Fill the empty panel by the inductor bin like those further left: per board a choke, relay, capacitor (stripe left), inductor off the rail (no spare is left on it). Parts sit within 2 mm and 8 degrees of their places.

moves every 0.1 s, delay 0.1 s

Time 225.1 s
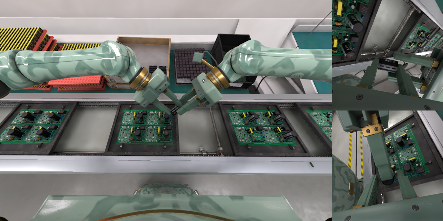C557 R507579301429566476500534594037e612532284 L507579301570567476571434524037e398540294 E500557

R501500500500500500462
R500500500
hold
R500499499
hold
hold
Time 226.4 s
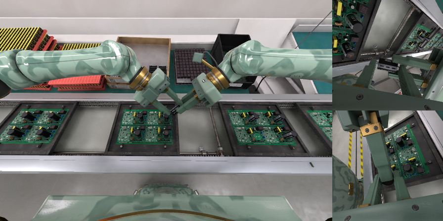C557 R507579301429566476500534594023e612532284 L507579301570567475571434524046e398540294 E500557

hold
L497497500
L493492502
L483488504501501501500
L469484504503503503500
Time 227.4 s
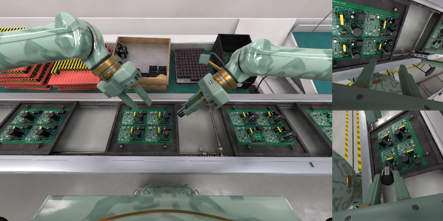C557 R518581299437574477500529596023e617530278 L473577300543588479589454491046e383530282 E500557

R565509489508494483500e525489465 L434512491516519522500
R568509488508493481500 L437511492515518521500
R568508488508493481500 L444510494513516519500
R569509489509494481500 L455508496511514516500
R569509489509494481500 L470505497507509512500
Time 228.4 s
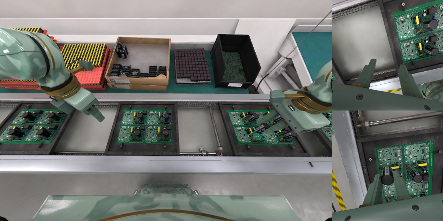C557 R586592289494600497489503599023e636534237 L438584297500600500587500451046e371528267 E500557

R516524497502498495500
R504515499
hold
R500501500
hold
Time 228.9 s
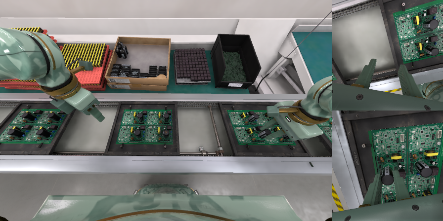C557 R592601288500600499487501599023e636537232 L438584297500600500587500452046e371527267 E500557

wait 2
R500502500501500501500
R500505501501499502500
R500506501501498502500
R500506501501499502500
R500504500
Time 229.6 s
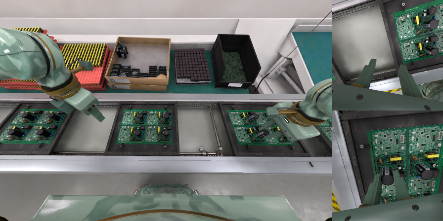C557 R592603289498600501485499599023e637537231 L438584297500600500587500451046e371527267 E500557

R500501499
hold
R500500500
hold
R500500501
hold
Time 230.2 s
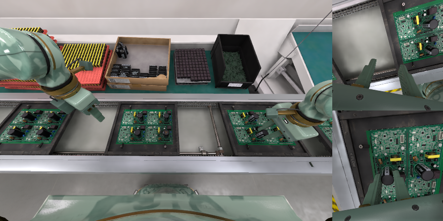C557 R592604289497600501485499599023e637537231 L438584297500600500587500451046e371527267 E500557

R501500499
hold
R499500499
hold
hold
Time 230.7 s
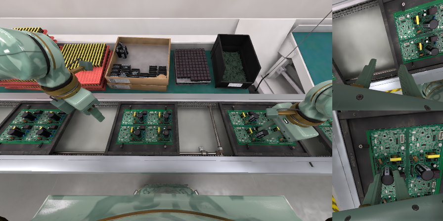C557 R592604289497600501485499599023e637537231 L438584297500600500587500452046e371527267 E500557

hold
R501501500
hold
hold
R500501499500499500500
R499501499
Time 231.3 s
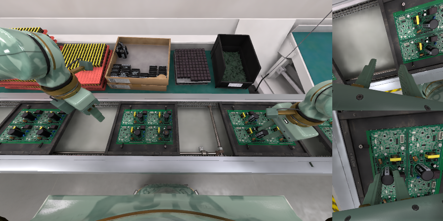C557 R592604289497600501485499599023e637537231 L438584297500600500587500451046e371528267 E500557

hold
hold
R500501500
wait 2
R501501499
R501501498
hold
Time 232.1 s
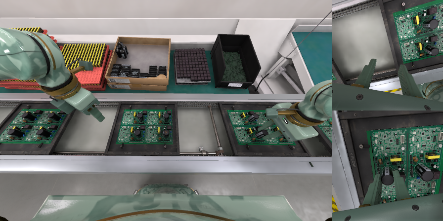C557 R592604289497600501484499599023e637537231 L438584297500600500587500452046e371527267 E500557

R500501499
R500501500
hold
hold
R500501501
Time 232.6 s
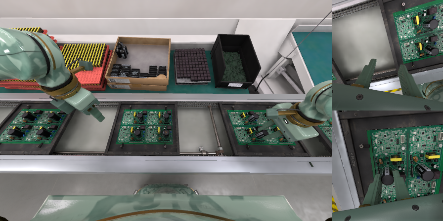C557 R592604289497600501484499599023e637537231 L438584297500600500587500452046e371528267 E500557

R500500501500499500500
hold
R500500499
hold
R499500499
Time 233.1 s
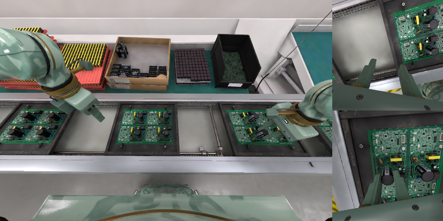C557 R592604289497600501483499599023e637537231 L438584297500600500587500452046e371527267 E500557

hold
R499500500
R500500500
R501500500
hold
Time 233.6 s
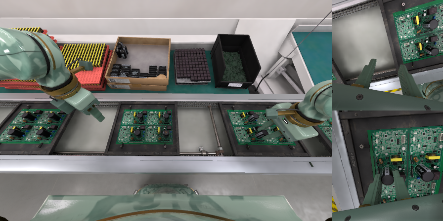C557 R592604289497600501483499599023e637537231 L438584297500600500587500452046e371527267 E500557

R502500499
R501500499
R500500499
hold
R500500500
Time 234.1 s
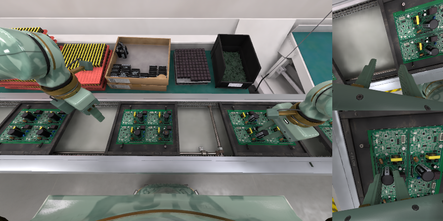C557 R592604289497600501483499599023e637537231 L438584297500600500587500452046e371527267 E500557

hold
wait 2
R500502500
R500503500
R500505500
R500506500
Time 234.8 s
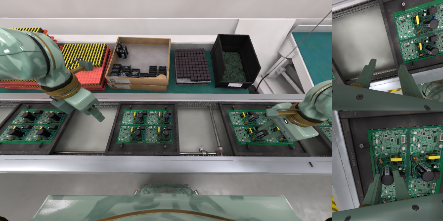C557 R592604289497600501483499599023e637537231 L438584297500600500587500451046e371528267 E500557

R500507500
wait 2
R500503500
R500501500
R500500500 L500499500
hold
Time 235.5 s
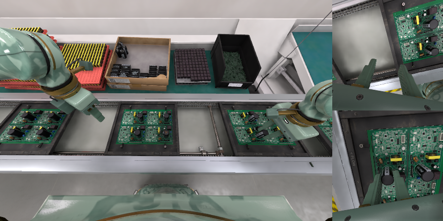C557 R592604289497600501483499599023e637537231 L438584297500600500587500452046e371527267 E500557

hold
hold
R500500500500502500500
R499500501500504500500
R499500500
R500500499
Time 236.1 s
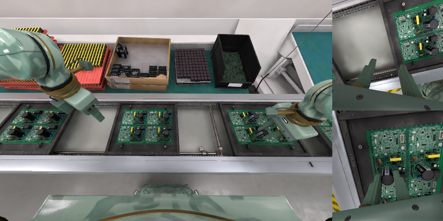C557 R592604289498600500487499599023e636537231 L438584297500600500587500451046e371527267 E500557

hold
R499500498
R499500499
R499500500
hold
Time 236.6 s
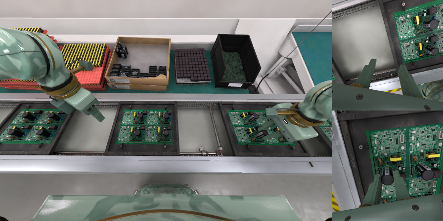C557 R592604289497600501487499599023e637537231 L438584297500600500587500452046e371527267 E500557

R500500500
R501500500
R502500500
R501500499
hold
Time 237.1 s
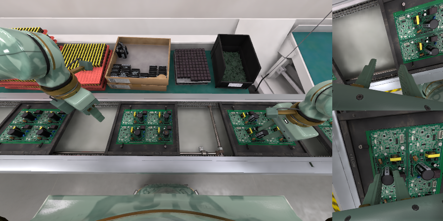C557 R592604289497600501487499599023e637537231 L438584297500600500587500451046e371527267 E500557

hold
R499500500
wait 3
R500501500
hold
hold
R500503499
R500504499
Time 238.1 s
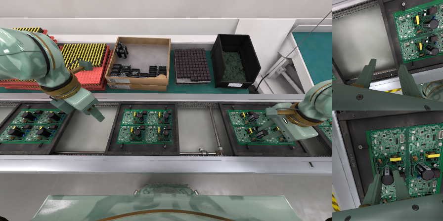C557 R592604289497600501487499599023e637537231 L438584297500600500587500451046e371528267 E500557

R500505500
R500506500
hold
hold
hold
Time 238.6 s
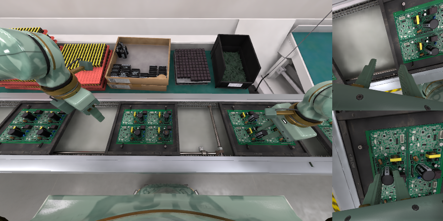C557 R592605289497600501487499599023e637537232 L438584297500600500587500452046e371528267 E500557

R500505500
R500506500
R500507500
R500507500
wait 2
R500503500
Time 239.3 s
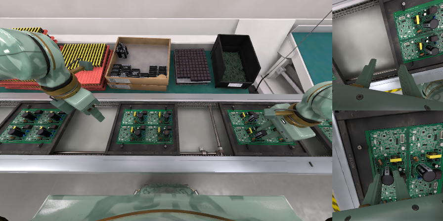C557 R592605289498600501487499599023e637537232 L438584297500600500587500451046e371528268 E500557

R500501499500500501510
hold
R500500500
hold
hold
hold
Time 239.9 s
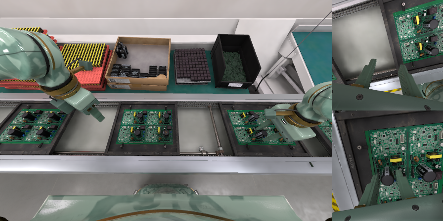C557 R592605289497600501487499599033e637537231 L438584297500600500587500451046e371527267 E500557

R500491499 L493497497500499500488
R501483500500502500480 L484494493500498500500
R505481505500513500500 L470489486500497500500
R510482512499526500500 L458485480500495500500
R513487516499536499500 L450482476500494500500
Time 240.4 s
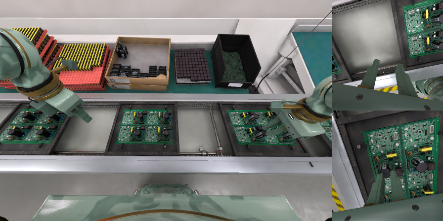C557 R594599291497600501500499600013e637537230 L428580293500600500589500455034e366528259 E500557

R515493519499541499500 L445480475500493500500
R516496520499543500500 L443479474500493500500
R516496519500543500500 L444480474499493500500
R517496519500543499500 L444480475499493501500
R517496519499543499500e499499507 L442480475499493501500e505505453
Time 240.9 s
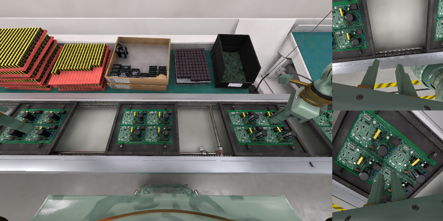C557 R602595301498600501571501570013e636536236 L398569280501600501594499467034e359537224 E500557

R516496519499542499500e499496513 L442480474499493501500e509493454
R517496519499543499500e498494514 L441479473499493501500e510485457
R516497519500541499500e498494513 L442478473500493501500e512478463
R513501516500535499500 L442479474500493501500e513474468
R509508510500523500500 L441478474500493502500e512472477
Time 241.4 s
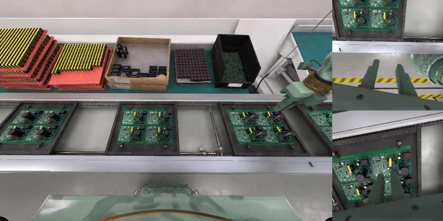C557 R611594312500600500600500500013e635533243 L367558266502600501598499479034e364533200 E500557

R504513504500510500500 L442478474500493502500e511471483
R501510500 L446480475500494501500e510471490
L452482479500495501500e507474497
R500500500 L464486485500496501500e505480500
L478491490500497501500e503487501
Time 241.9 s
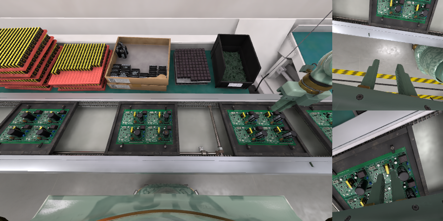C557 R612598314500600500599500485013e635534245 L338548253501600501600499491034e370516192 E500557

L489496495e502493501
L496499499
hold
hold
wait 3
L500500500
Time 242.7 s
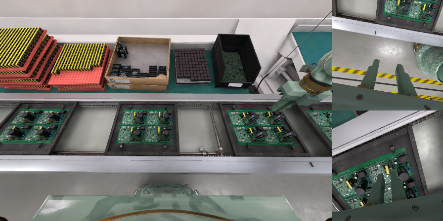C557 R612598314500600500599500485013e635534245 L335547252500600500600500492034e370515192 E500557

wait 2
R500504499500501500496
R500510499
R499516499
R500519499500501500500
R500515499
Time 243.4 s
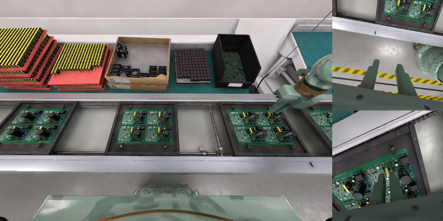C557 R612603313500600499599500484009e634534245 L335547252500600500600500492034e370515192 E500557

R500509500
R499504500
R500501500
hold
hold
R500501500500500500491
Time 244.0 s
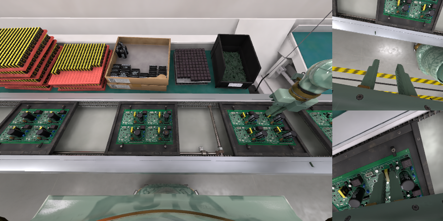C557 R612607313500600499599500484009e634535246 L335547252500600500600500492034e370515192 E500557

hold
hold
hold
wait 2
R500497499500497500500
R500494498500494500500
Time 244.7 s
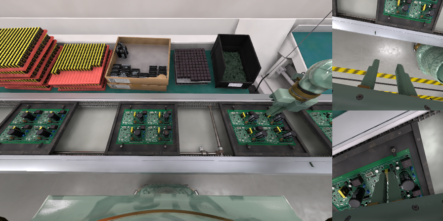C557 R612606313500600499599500484005e634535246 L335547252500600500600500492034e370515192 E500557

R501495498500490500500
R501498498500488500500
R501500499500492500500
hold
hold
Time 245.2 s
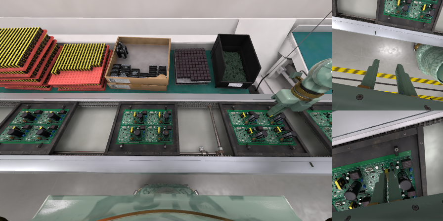C557 R612605313500600500600500500005e635535245 L335547252500600500600500492034e370515192 E500557

hold
hold
R500502499
R500505499
R500505500
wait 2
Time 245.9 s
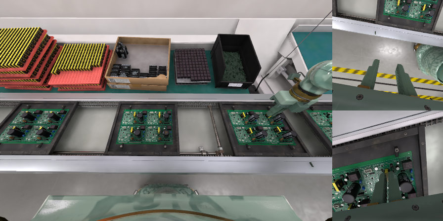C557 R612607313500600500600500500005e634535245 L335547252500600500600500492034e370515192 E500557

R500500499
R501500499
R501500499
R500500499
R499500499
R499501500
R500502500
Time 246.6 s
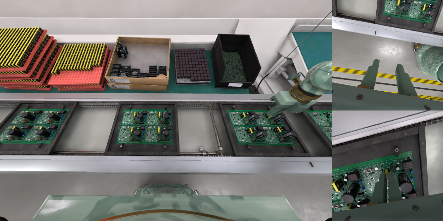C557 R613607312500600500600500500005e635535245 L335547252500600500600500492034e370515192 E500557

hold
hold
R500499500
R500499500500500500510
hold
hold
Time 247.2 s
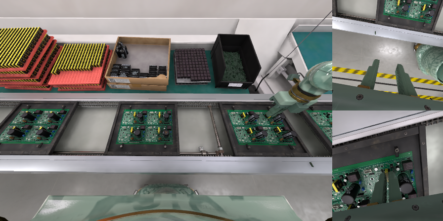C557 R612607312500600500600500500015e634536245 L335547252500600500600500492034e370515192 E500557

hold
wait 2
R500492500
R500483498
R501475490500499500500
R501472481499498500500
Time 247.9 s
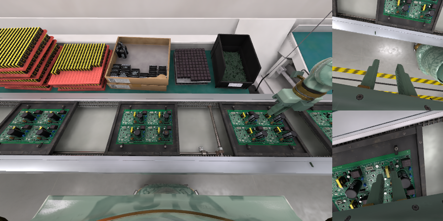C557 R613603312500600500600500500015e635535244 L335547252500600500600500492034e370515192 E500557

R500481470499497500500
R500494463499497500500
R500500468499497500500
R500501477
R500501488
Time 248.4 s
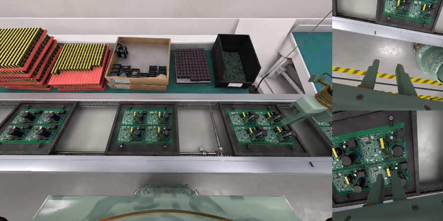C557 R613596297500600499600500505015e637537230 L335547252500600500600500492034e370515192 E500557

hold
hold
hold
hold
R500505500500500500494
R500511500
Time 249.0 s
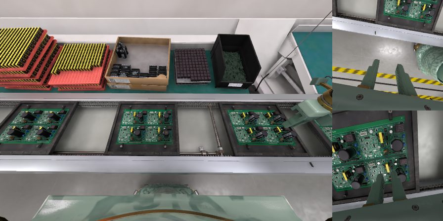C557 R613596295500600498600500505015e637537227 L335547252500600500600500492034e370515192 E500557

R501517499501500500500
R501521500
R500518500
R500511500
R500505499
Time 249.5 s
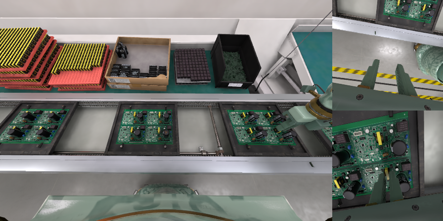C557 R613606295500600499600500505008e637537228 L335547252500600500600500492034e370515192 E500557

hold
hold
R500500500500500500491
hold
hold
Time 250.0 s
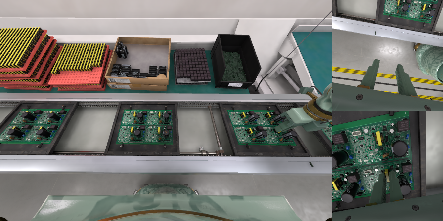C557 R613606295500600499600500505005e637538228 L335547252500600500600500492034e370515192 E500557

hold
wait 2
R500498500
R500496499500501500500
R499495497500503500500
R499496496500505500500
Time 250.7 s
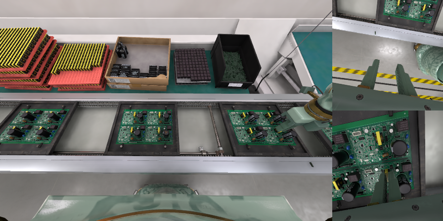C557 R613605294500600499600500503005e637537227 L335547252500600500600500492034e370515192 E500557

hold
R499500499
hold
hold
hold
R500502500
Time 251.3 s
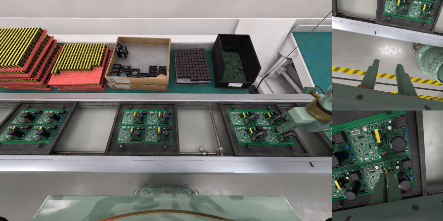C557 R612605293500600499600500500005e637537226 L335547252500600500600500492034e370515192 E500557

R501505500
R501505499
R501502499
hold
R500500500
R500500501
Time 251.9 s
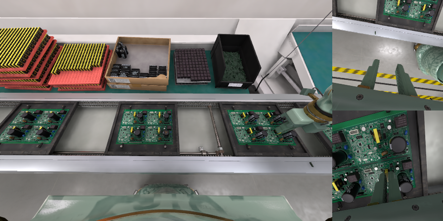C557 R613607293500600499600500500005e637538226 L335547252500600500600500492034e370515192 E500557

R499500501
R500500500
R501500500
R501501499
R500502499
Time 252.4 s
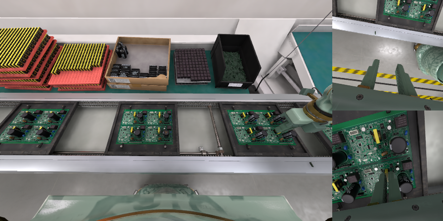C557 R613607294500600499600500500005e637538227 L335547252500600500600500492034e370515192 E500557

hold
hold
hold
R500499500500500501510
hold
hold
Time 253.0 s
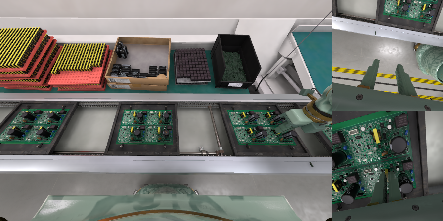C557 R612607294500600499600500500005e637538227 L335547252500600500600500492034e370515192 E500557

hold
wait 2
R500492499
R498483499500500500514
R491476501
R483473503
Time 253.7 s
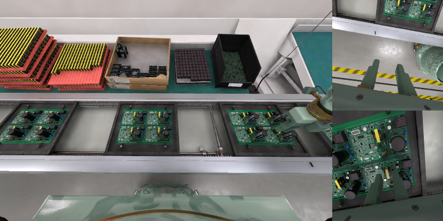C557 R612604293499600499600501500029e637537226 L335547252500600500600500492034e370515192 E500557

R471483506500500499500
R464496507
R470502506
R479502504
R489501501
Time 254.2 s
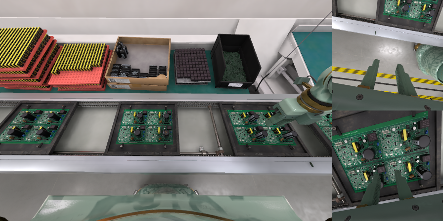C557 R598597296501600499600499500029e636536235 L335547252500600500600500492034e370515192 E500557

hold
hold
hold
hold
R500504500
R500510500
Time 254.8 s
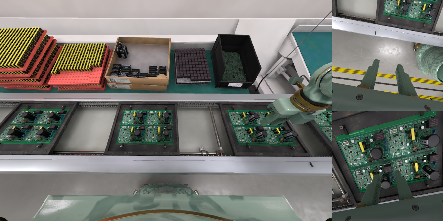C557 R595597297500600499600500500029e636536237 L335547252500600500600500492034e370515192 E500557

R501517500
R501521499500501500500
R500517499
R500511499
R500505499
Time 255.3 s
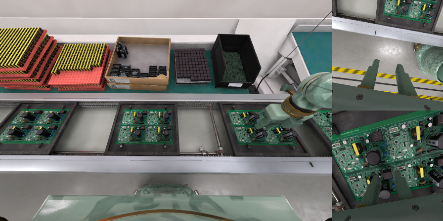C557 R595606297500600499600500499029e636537238 L335547252500600500600500492034e370515192 E500557

R500501500
hold
R500500500500500500482
hold
hold
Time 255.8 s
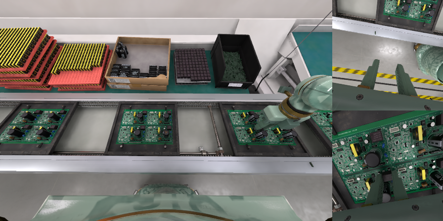C557 R595607297500600499600500499018e636537238 L335547252500600500600500492034e370515192 E500557

hold
R500499500500500500492
hold
hold
R500500499
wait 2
R500497500
R500495501
R500496501500499500500
R500498500
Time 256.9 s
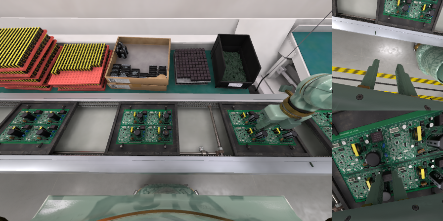C557 R595606297500600499600500499018e636537238 L335547252500600500600500492034e370515192 E500557

hold
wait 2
R500502499
R500504499500500501500
R501503499
hold
